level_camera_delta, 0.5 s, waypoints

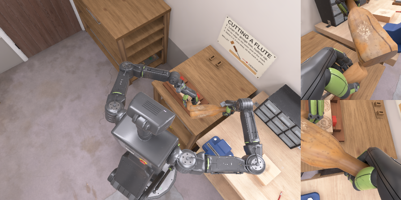R 426 1249 474, -10 93 -35, 1 35 94, 0, tips 15 49 120, 22 50 125, 4 42 121, -13 47 122, -27 48 108. L 226 1301 556, 2 85 -52, -100 2 0, 32, tips 14 -23 124, 21 -71 125, 3 -69 125, -12 -65 121, -28 -67 109. Base. Camera 2278, -2 91 42, 100 2 0

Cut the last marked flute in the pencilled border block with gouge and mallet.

R504455429495476514500t513535476i496465478m502493495l500501500 L499497495500500500485t504464486i500520495m501509497r500504499l500499500 B500500500
